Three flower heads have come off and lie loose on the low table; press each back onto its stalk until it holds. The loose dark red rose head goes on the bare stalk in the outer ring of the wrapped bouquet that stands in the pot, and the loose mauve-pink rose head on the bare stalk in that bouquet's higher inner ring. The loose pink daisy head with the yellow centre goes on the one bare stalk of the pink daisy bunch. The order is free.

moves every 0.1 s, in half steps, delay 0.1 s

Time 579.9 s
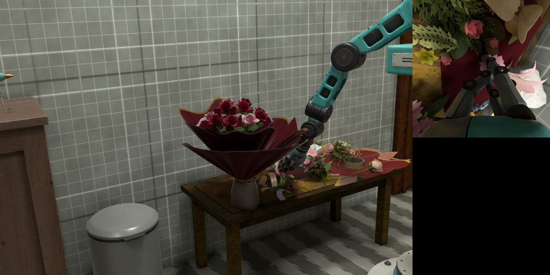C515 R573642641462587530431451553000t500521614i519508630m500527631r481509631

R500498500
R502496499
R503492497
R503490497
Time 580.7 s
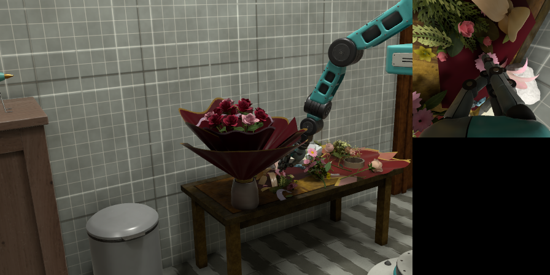C515 R572638641462587530431451553000t500521614i519508631m500527631r481510631

R478486517t500505496
R483490514
R489496509t500504497
R494500505t500504496
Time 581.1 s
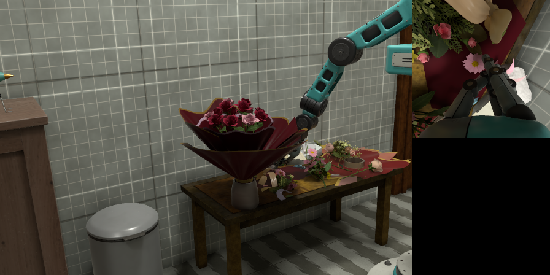C515 R568636645462587530431451553000t500521614i519508631m500527631r481510631

hold
hold
Rt500505495m500492500
R500500500
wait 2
Rm500492499
hold
R497502503t500503497
R494504507501500502500t500504497
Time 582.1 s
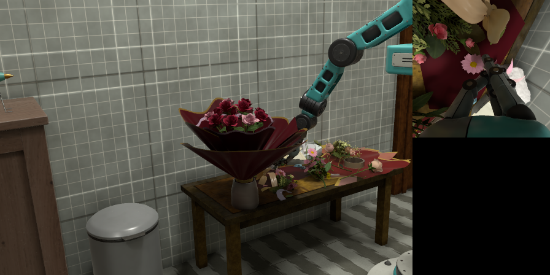C515 R568636645462587530431451553000t500521613i519508631m500527631r481510631

R491508508
R491510508
R495510503m500492499
R500506500t500505496
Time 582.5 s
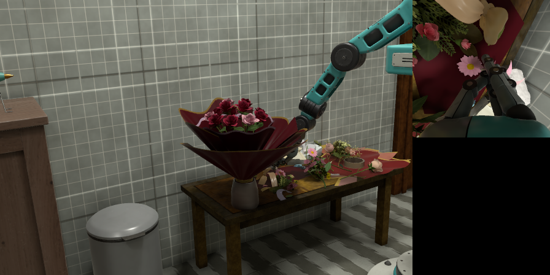C515 R566637647461587530431450553000t500521614i519508631m500527631r481510631

R503504497
R505504497m500492500
R505504497t500504496
R506504495
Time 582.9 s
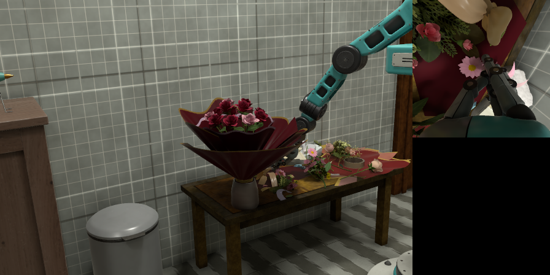C515 R567638646461587530431450553000t500522613i519508631m500528630r481510631

R506502495
R506500493
R508500494
R508500494m500492499
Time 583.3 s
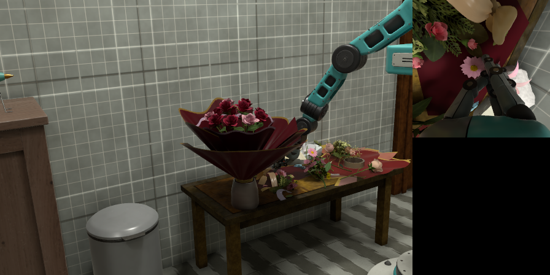C515 R568639645461587530432450553000t500521613i519508631m500528631r481510631

R506500495
hold
hold
hold
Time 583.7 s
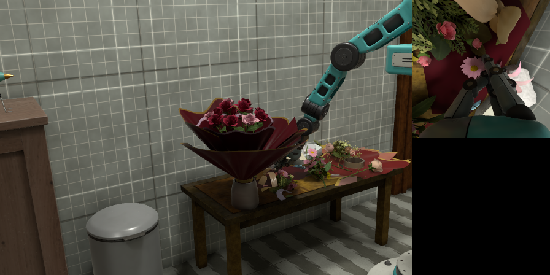C515 R569639644461587530431450553000t500521613i519508631m500527630r481510631

hold
Rm500492499
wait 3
R502500499
R506500495
R507500492
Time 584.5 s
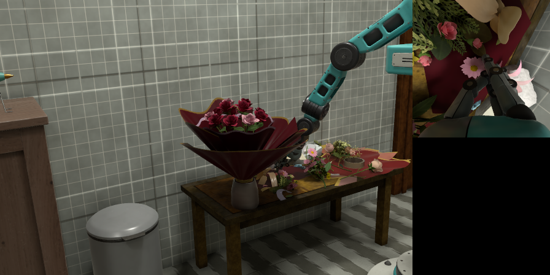C515 R570639644461587530431450553000t500522613i519508631m500527630r481510631

R507502490m500492500
R510502488
R512500489
R512498487
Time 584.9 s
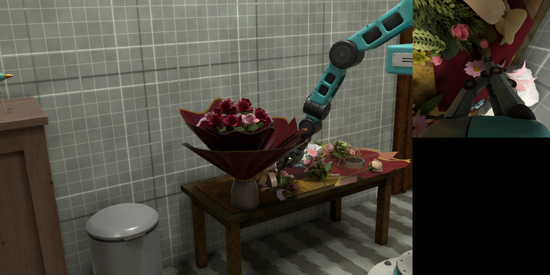C515 R572639641461587530431450553000t500522613i519508631m500528631r481510631

R512498487
R512500487
R510502488
R506500493
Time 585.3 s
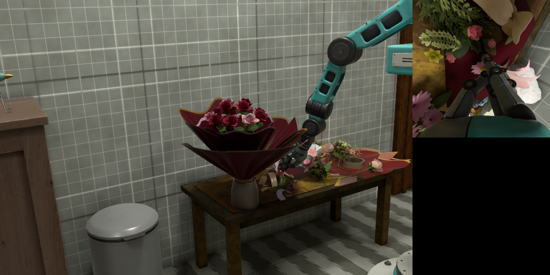C515 R574639639461587530431450553000t500521613i519508631m500528631r481510631

R506500495
Rm500492499
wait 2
R498498501m500492499
R495496503
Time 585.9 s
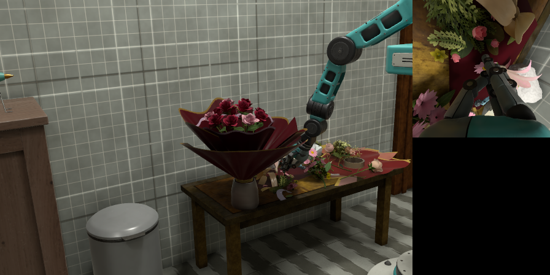C515 R575639638461587530431450553000t500522613i519508631m500527630r481510631

R495490503
R500484500m500492499
R503474497
R505468497
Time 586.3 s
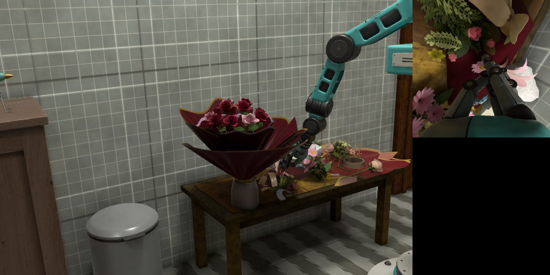C515 R574637638461587530431450553000t500522613i519508631m500527630r481510631

R505480497
R502494499m500492500
hold
hold
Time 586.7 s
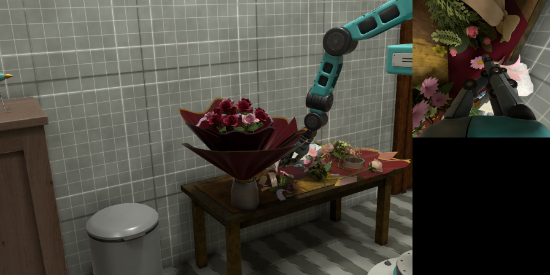C515 R575632637461587530431450553000t500522613i519508631m500527630r481510631

hold
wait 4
R479500508494514505500
R458502515489528509500
R458510515486532511500
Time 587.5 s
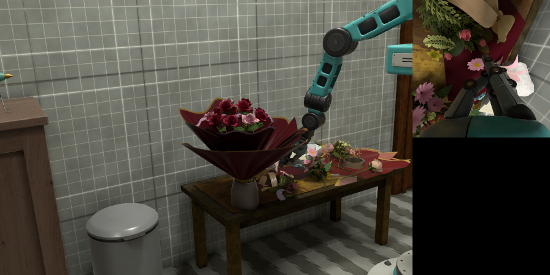C515 R572632639461587531437450560000t500522613i519508631m500528630r481510631

R469516512486530511500
R476518512489526509500
R483520510492518506500m500492499
R492518506495508503500
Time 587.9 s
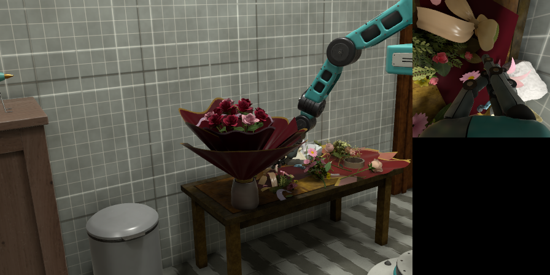C515 R565636641461587531455453576000t500522613i519508631m500528630r481510631

R498514501
R502508499m500492499
R506504495t500504497
R512504495
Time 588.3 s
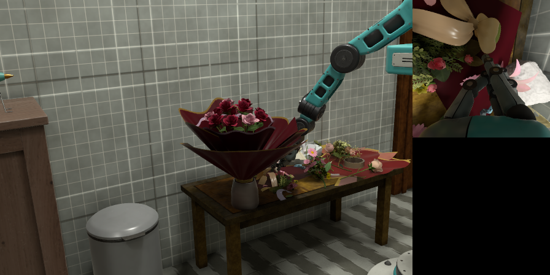C515 R565638642461587530456454577000t500522613i519508631m500527630r481510631

R514502494
R516500494
R516500494
R509500496
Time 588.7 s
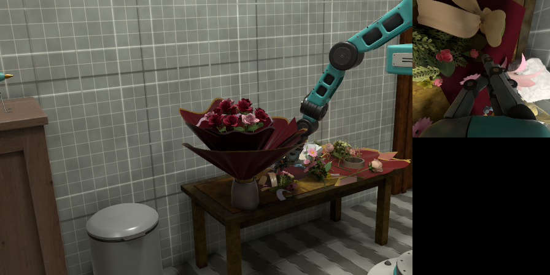C515 R568639640461587531456454577000t500522613i519508631m500528630r481510631

hold
Rt500504496
Rm500492500
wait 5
R504500501498502499500
R508500502498504501500
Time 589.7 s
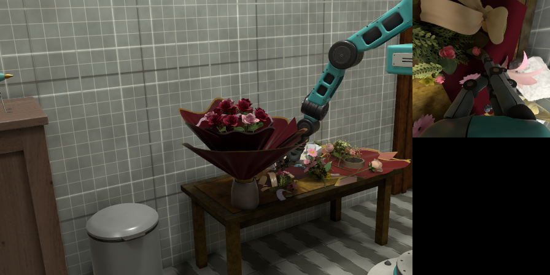C515 R569639640461587530456454577000t500522613i519508631m500528630r481510631

R508500502498506501500
R508500502498506501500t500504497
R508500502498506501500
R508500500498506501500m500491499
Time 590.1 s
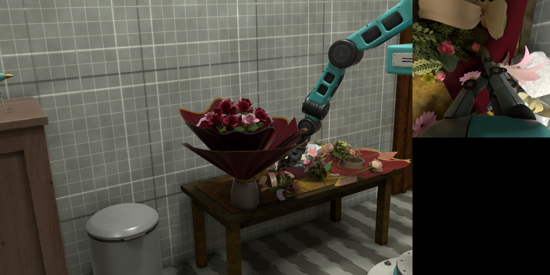C515 R571639641462587530460455580000t500522613i519508631m500528630r481510631

R508500500497506503500
R508500500497506503500t500503497
R508500500498506501500
R509500498498506501500
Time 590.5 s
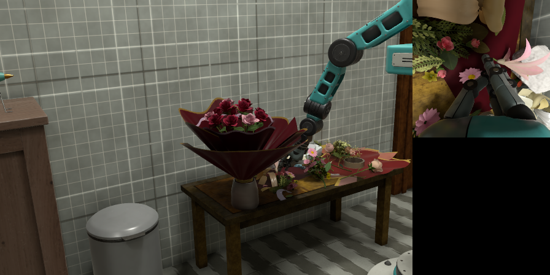C515 R573639641462587530465456583000t500522613i519508631m500528630r481510631

R509500498498506501500
R507500498498506501500
R504498501
R501494504
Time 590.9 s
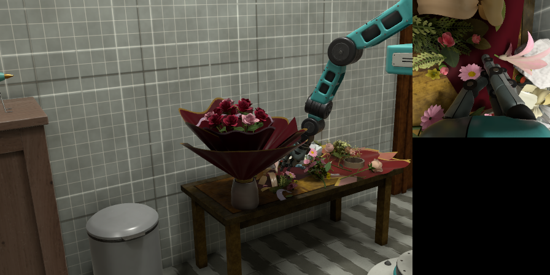C515 R574639640462587530469457585000t500522613i519508631m500527630r481510631

R499486504500498500500
R501476502502494499500m500492500
R508470494508484494500
R508468488510478493500
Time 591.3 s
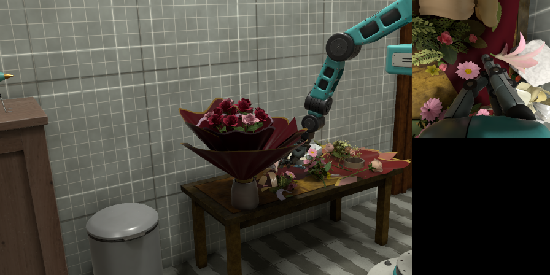C515 R575635641462587530466456583000t500522613i519508631m500528630r481510631

R505478491506484493500
hold
hold
Rm500492499
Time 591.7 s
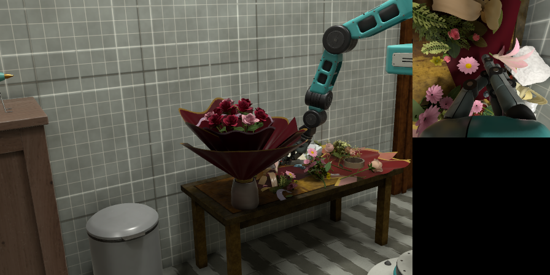C515 R576631639462587530456454578000t500521613i519508631m500528631r481510631

hold
hold
Rm500492499
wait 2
R502496499493510502500
R505492497487520502500
R507488496483528501500
R507486496479534500500
